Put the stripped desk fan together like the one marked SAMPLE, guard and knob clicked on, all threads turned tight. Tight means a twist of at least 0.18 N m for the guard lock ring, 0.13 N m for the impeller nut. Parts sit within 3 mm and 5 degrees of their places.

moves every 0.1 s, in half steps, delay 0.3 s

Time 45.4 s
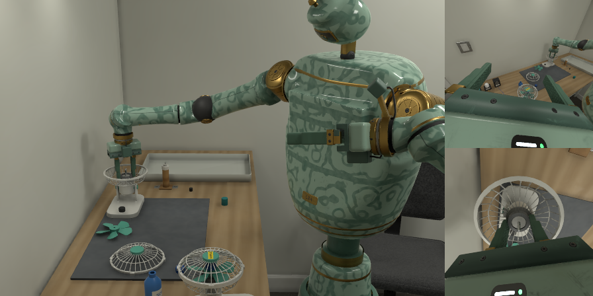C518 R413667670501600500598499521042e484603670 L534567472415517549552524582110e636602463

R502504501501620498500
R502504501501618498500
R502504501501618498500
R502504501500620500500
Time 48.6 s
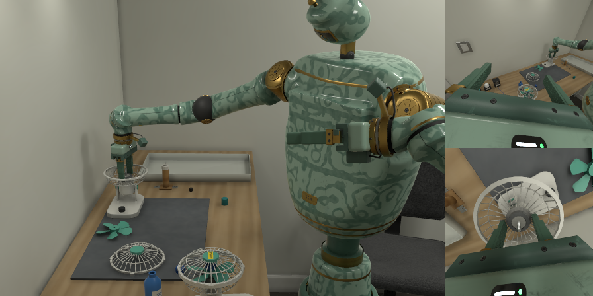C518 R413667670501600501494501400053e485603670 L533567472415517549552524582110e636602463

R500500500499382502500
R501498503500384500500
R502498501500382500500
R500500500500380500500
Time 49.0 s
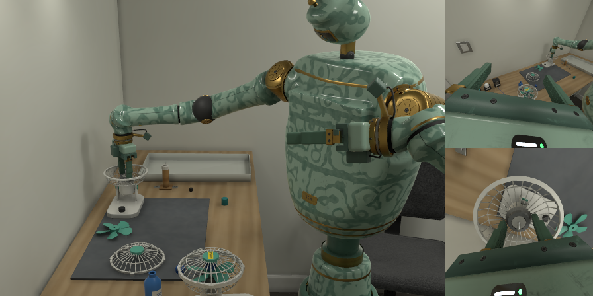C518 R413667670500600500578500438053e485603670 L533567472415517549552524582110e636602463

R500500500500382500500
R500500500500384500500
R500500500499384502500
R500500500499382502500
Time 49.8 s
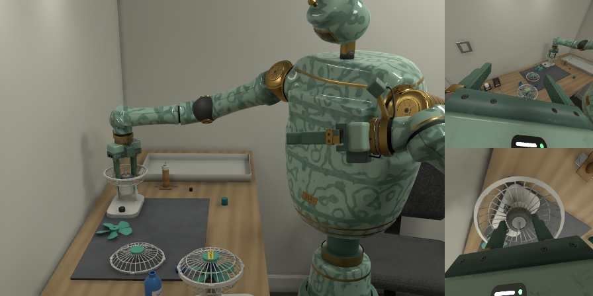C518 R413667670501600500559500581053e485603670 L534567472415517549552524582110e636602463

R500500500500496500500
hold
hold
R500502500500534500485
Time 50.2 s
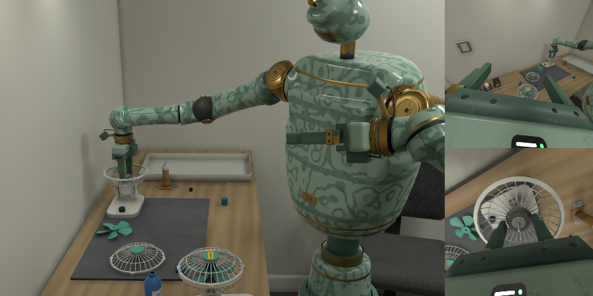C518 R413667670501600500520499598053e485603670 L533567472415517549552524582110e636602463

R500504500500570500500
R501504503500596500500e501496504
R499504502500610500500
R499504502500616500494
R500504500500620500500
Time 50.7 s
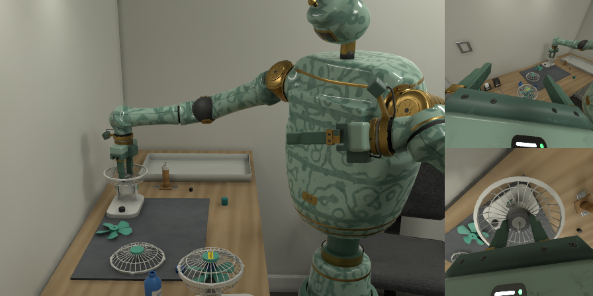C518 R413667670501600500559500581043e484603670 L534567472415517549552524582110e636602463

R500504500500618500500
R499504502500618500500
R499504502500618500500
R499504502500618500500
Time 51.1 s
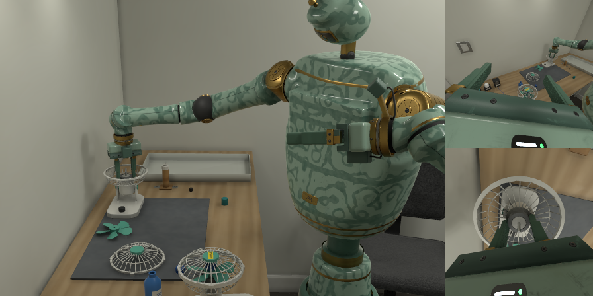C518 R413667670501600500598499519043e485603670 L534567472415517549552524582110e636602463

R499504502500618500500
R499504502500620500500
R499504502500618500500
R499504502500618500500
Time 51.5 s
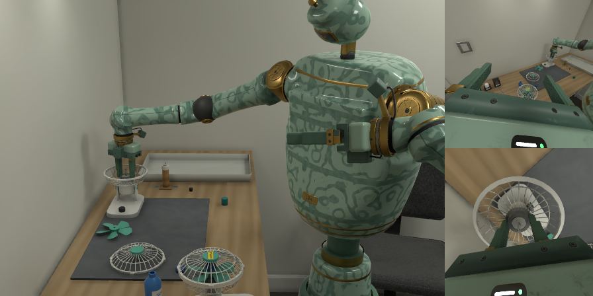C518 R413667670500600500572500431043e485603670 L534567472415517549552524582110e636602463

R499504502500618500500
R499504502500618500500
R499504502500618500500
R499504502500620500500
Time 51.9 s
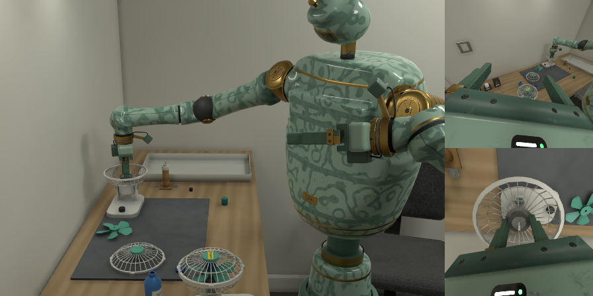C518 R413667670500600500506500400043e485604670 L534567472415517549552524582110e636602463

R499504502500618500500
R499504502500618500500
R499504502500618500500
R499504502500618500500
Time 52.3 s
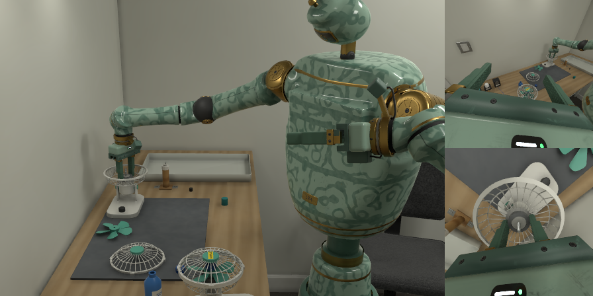C518 R413667670500600500421500439043e485604670 L534567472415517549552524582110e636602463

R499502502500618500500
R501502503500610500500e499494504
R501502503500572500500
hold
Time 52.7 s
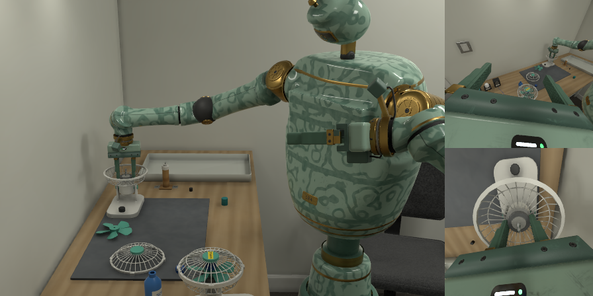C518 R413668670500600501400500509043e485604669 L534567472415517549552524582110e636602463

hold
hold
R499500502500468500510
R499498502500432500500
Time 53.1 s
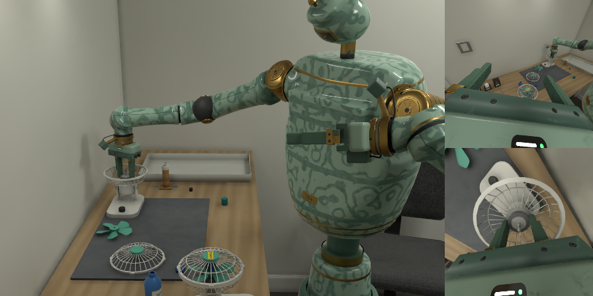C518 R413668670500600501413500549043e485603670 L534567472415517549552524582110e636601464

R500498500500404500500
R502498501500390500500
R502498501500384500500
R502498501500382500500
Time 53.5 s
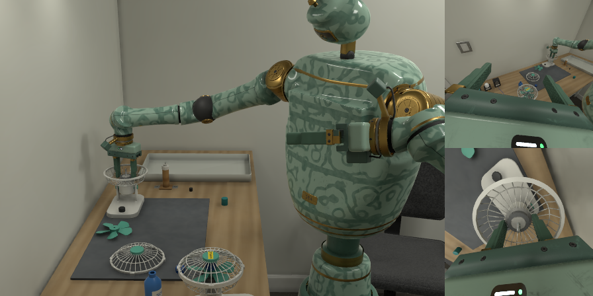C518 R413668670500600501400500510053e485603670 L533567472415517549552524582110e636601464

R500500500500382500500
R500500500500382500500
R500500500500382500500
R502498501500382500500
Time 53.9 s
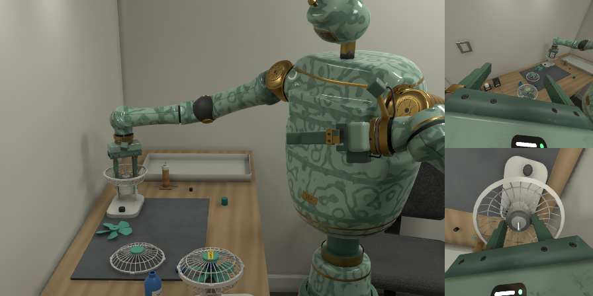C518 R413667670500600500420500440053e485603670 L534567472415517549552524582110e636601464

R502498501500382500500
R500500500502382501500
R500500500502382501500
R500500500500382500500
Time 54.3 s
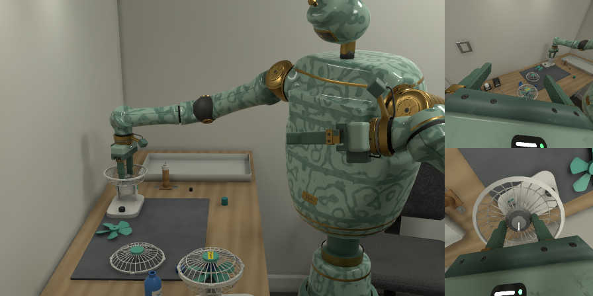C518 R413667670500600500494500400053e485603670 L534567472415517549552524582110e636601464

R501500503500384500500
R500500500500382500500
R500498500502382501500
R500498500502382501500
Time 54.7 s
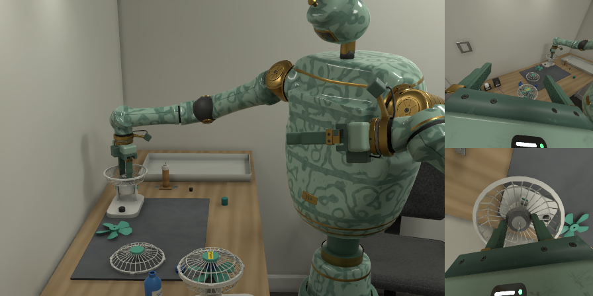C518 R413667670500600500571500430053e485603670 L534567472415517549552524582110e636601464

R502500501500382500500
R502500501500382500500
R500500500500382500500
R500498500500382500500
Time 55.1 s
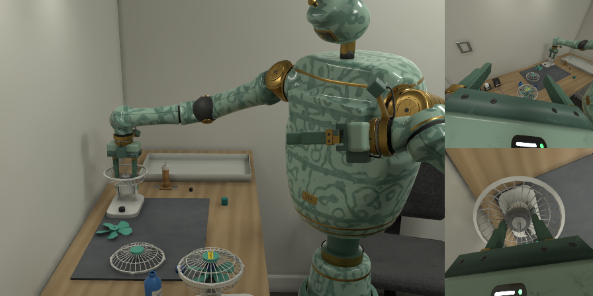C518 R413667670500600500598500519053e485603670 L534567472415517549552524582110e636601464

R500500500500384500500
R500500500500390500500
R500500500500430500500
R500498500
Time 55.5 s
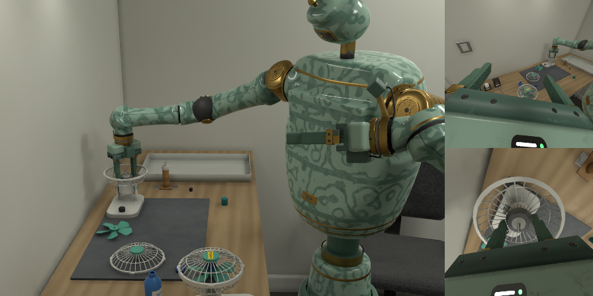C518 R413667670501600500559500581053e485603670 L533567472415517549552524582110e636601464

R500498500499496502500
hold
hold
R502502501500532500485
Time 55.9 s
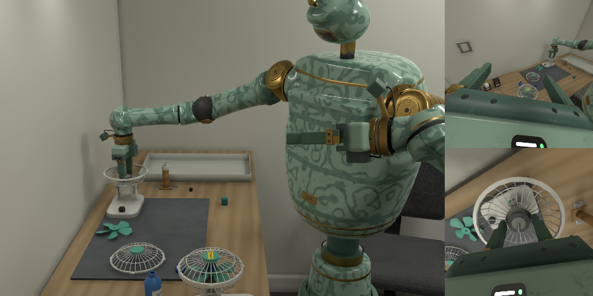C518 R413667670501600500521500598053e485603670 L533567472415517549552524582110e636601464

R500504500500566500500
R500504500500592500500
R500504500500608500500
R500504500500614500494
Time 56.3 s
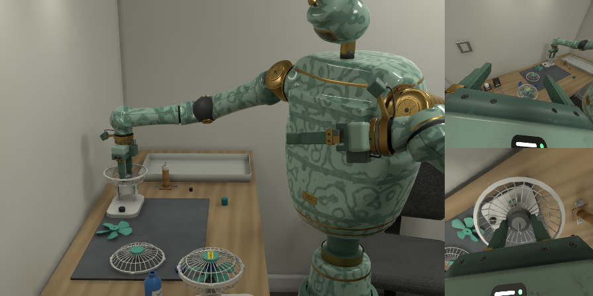C518 R413667670500600500542500591043e485604670 L534567472415517549552524582110e636601464

R500504500500614500500
R502504501498614499500e499496504
R500504500498614499500
R500504500500616500500
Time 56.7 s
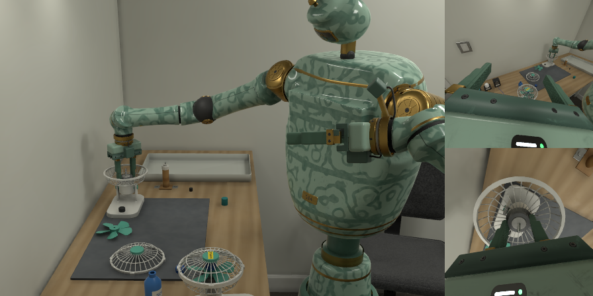C518 R413668670500600501594500533043e485604670 L534567472415517549552524582110e636601464

R500504500500616500500
R500504500500616500500
R500504500500614500500
R500504500498616499500
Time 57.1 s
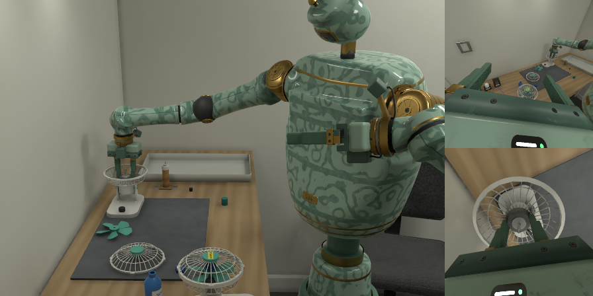C518 R413668670500600501588500453043e485603670 L534567472415517549552524582110e636601464

R500504500498614499500
R500504500500614500500
R500504500497616501500
R500504500497616501500
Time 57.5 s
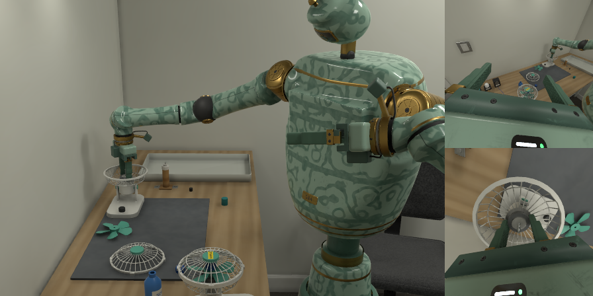C518 R413668670500600501535501406043e485603670 L534567472415517549552524582110e636601464

R500504500500614500500
R500506500498616499500
R500506500497608501500
R500506500500568500500
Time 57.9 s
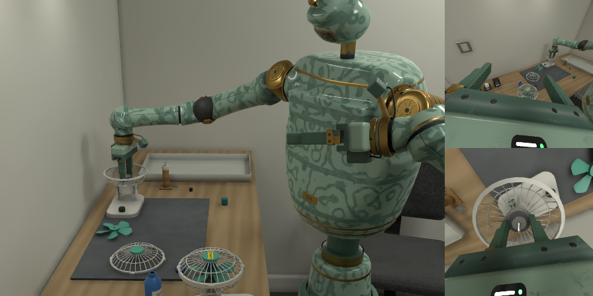C518 R413668670500600501455501411043e485604670 L534567472415517549552524582110e636601464

R500506500500528500500
hold
hold
R499510502500510500490
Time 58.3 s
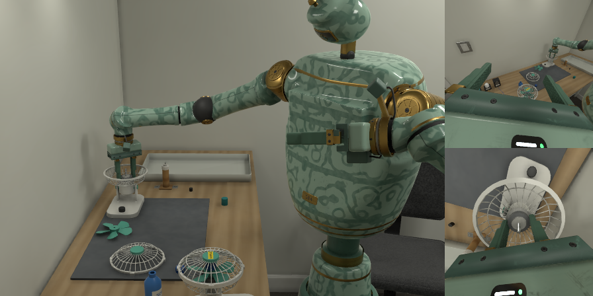C518 R413668670500600500412500453043e485604669 L534567472415517549552524582110e636601464

R499512502500518500500
R499514502500516500500
hold
hold
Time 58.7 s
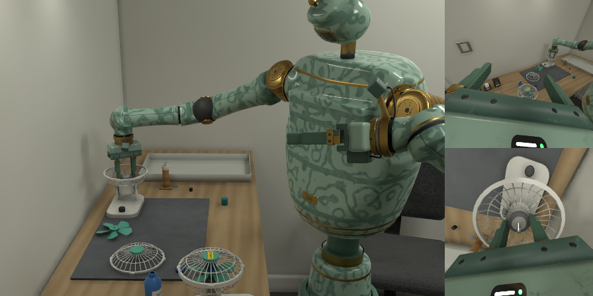C518 R413668670500600500409500458042e484604669 L534567472415517549552524582110e636601464

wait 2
R500506500500504500512
R499502502
R499500502
hold
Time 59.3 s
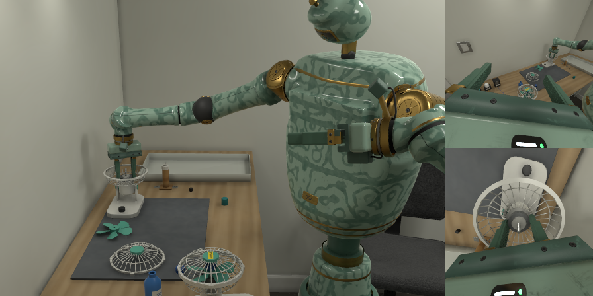C518 R413668670500600500408501461044e485604669 L534567472415517549552524582110e636602464

hold
hold
R500500500
hold
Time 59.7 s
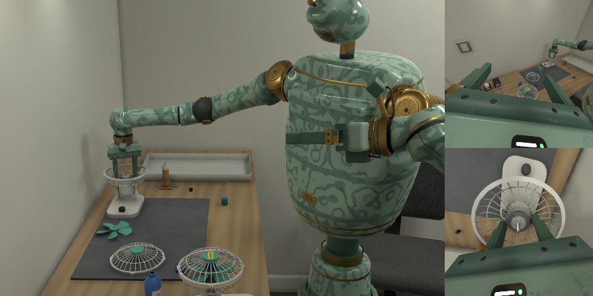C518 R413668670500600500408501462054e485604669 L534567472415517549552524582110e636601464

hold
R502476501
R502454501499494502500
R501440496501464504500
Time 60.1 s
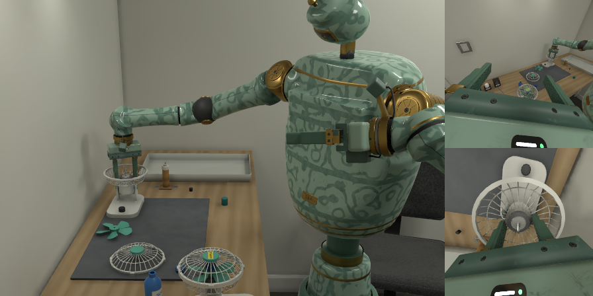C518 R413668670500600500407500462054e485604669 L534567472415517549552524582110e636601464

R503440491501432509500
R505454474502410511500
R506476458504402512500
R505494449507398511500
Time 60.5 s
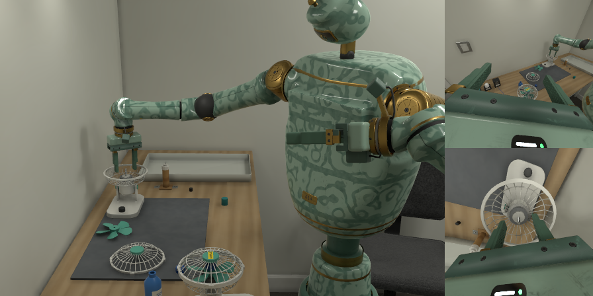C518 R413657669497600500420498440054e487601675 L534567472415517549552524582110e636601464

R507504449509398512500
R506510451511400512500
R508512454514398513500
R504512457516398514500
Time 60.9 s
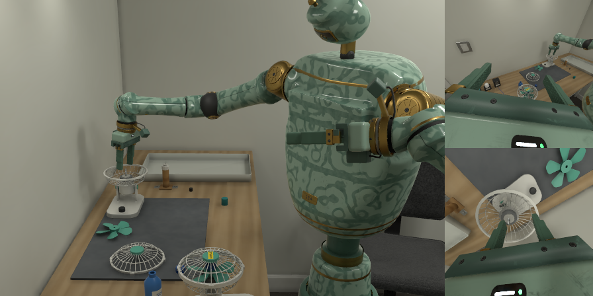C518 R414654659488599499481497402054e491603679 L533567472415517549552524582110e636601464

R504514457518398515500
R504516457520400515500
R506518458523402514500
R506518458524402515500
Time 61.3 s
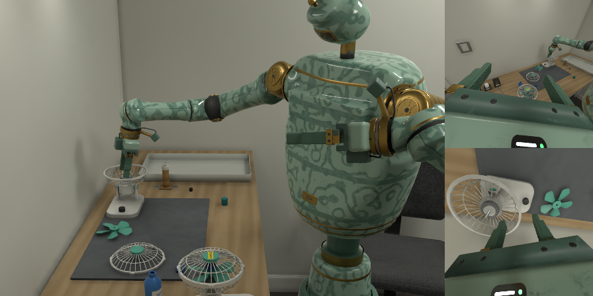C518 R415657650479598498552510415054e493605680 L534567472415517549552524582110e636601464

R506518460526402516500
R504518459531400515500
R503520461533404516500
R503520461535406516500
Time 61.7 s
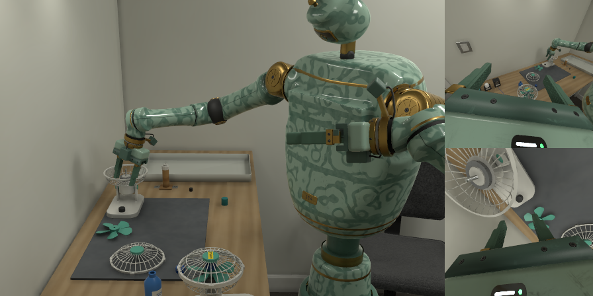C518 R417661641470595496592528474054e495608680 L534567472415517549552524582110e636601464

R506522460536404517500
R504522457538404518500
R503524456540408518500
R503528456545408518500
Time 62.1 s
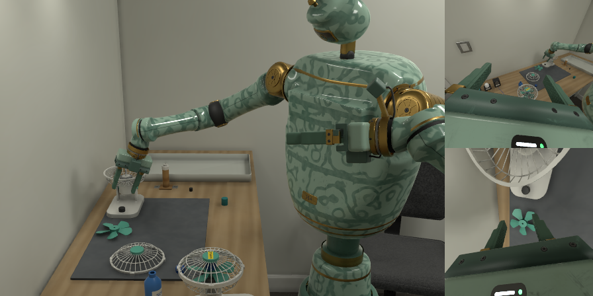C518 R417665632461592496581536546054e495610679 L534567472415517549552524582110e636601464

R503528456545410518500
R500530458543418517500
R498528463537430515500
R498524476528450510500
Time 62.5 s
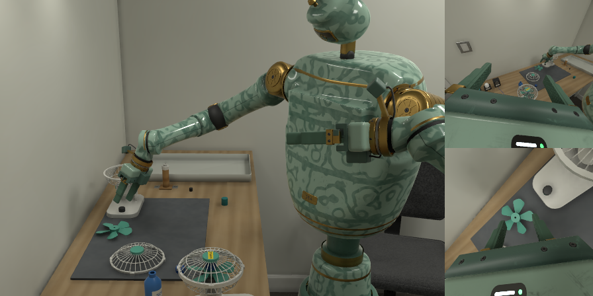C518 R418672621452588495520517597054e494612676 L533567472415517549552524582110e636601464

R496516488517470506500
hold
hold
R502498501500500500500
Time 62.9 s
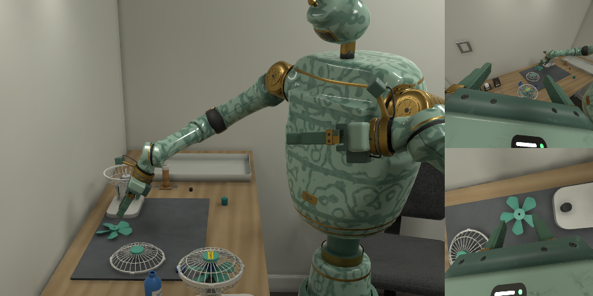C518 R417676617448585494488500599054e493614673 L533567472415517549552524582110e636601464

R500500500
hold
hold
hold
R491512501500500500487
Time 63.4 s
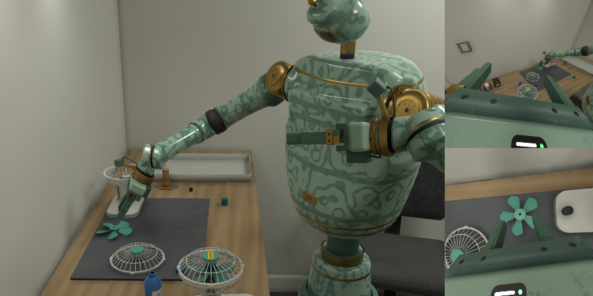C518 R417677617448585494487499599054e493614672 L534567472415517549552524582110e636601464

R481526500
R475538498498500499500
R473540497
R479536499
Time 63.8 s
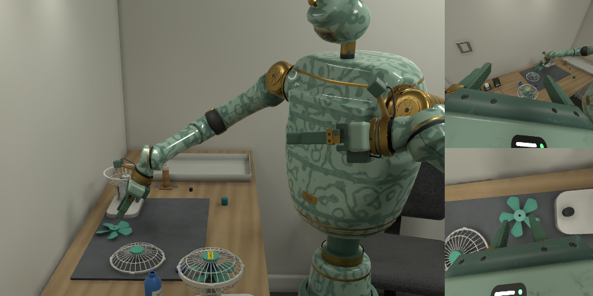C518 R415679617448585494487499599041e493615670 L534567472415517549552524582110e636601464

R487528500
R494522500
R496512501
R498506499
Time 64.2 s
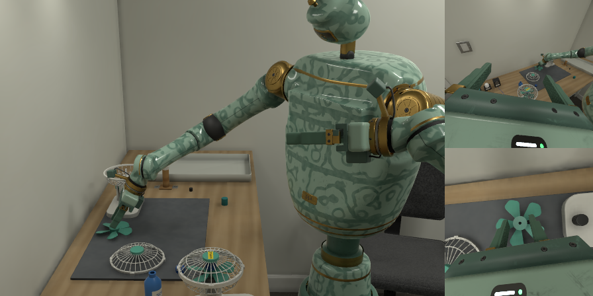C518 R410688616448585493487500599041e492618665 L534567472415517549552524582110e636601464

hold
hold
hold
hold
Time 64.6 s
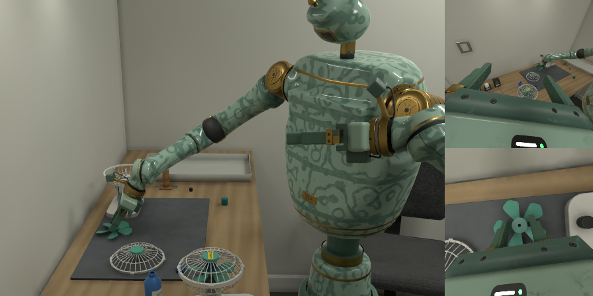C518 R410689616448585493486500599041e492619663 L534567472415517549552524582110e636601464

R501498503500500500460
hold
hold
hold
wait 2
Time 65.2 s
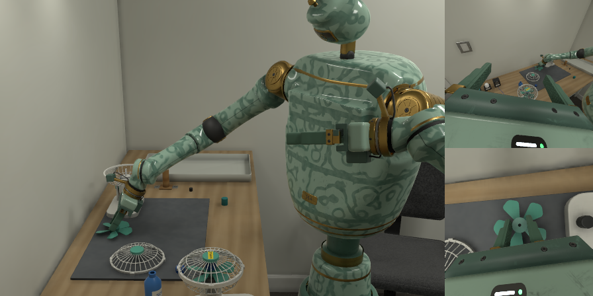C518 R410689616448585493486500599030e492619664 L534567472415517549552524582110e636601464

R500478500500504500500
R499456502498508499500
R500430506499516497500
R501414515499524496500
R501404528500530494500
R501406539500534494500e490472518
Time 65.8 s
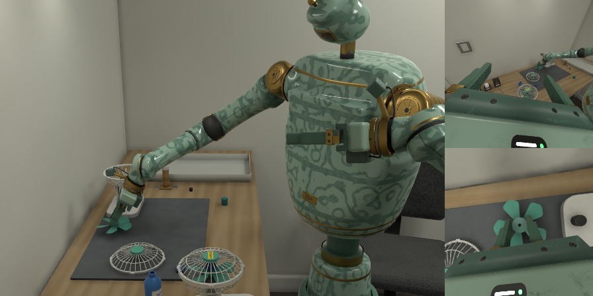C518 R410679617449586497495500600030e491617666 L534567472415517549552524582110e636601464

R503414552499536496500e493474519
R504422563499536496500
R502434573501536496500
R502446579503536499500
